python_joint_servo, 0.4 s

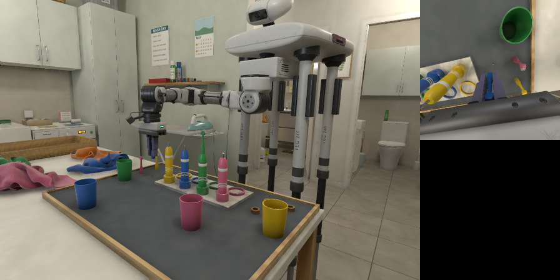R joints 82 93 -88 117 -86 90 -154, 640 -168 115, 0 1 -100, 17 -99 -1, 14. Torso joints 686. Base. Camera 1090 669 333, -65 -74 -17, -75 66 2
arm.servo_j([1.428, 1.615, -1.539, 2.045, -1.508, 1.570, -2.693])
arm.gripper.move(0.014)
torso.move(0.686)
base.move(0.000, 0.000, 0.000)

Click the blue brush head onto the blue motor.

arm.servo_j([1.355, 1.722, -1.378, 2.088, -1.332, 1.653, -2.553])
arm.gripper.move(0.000)
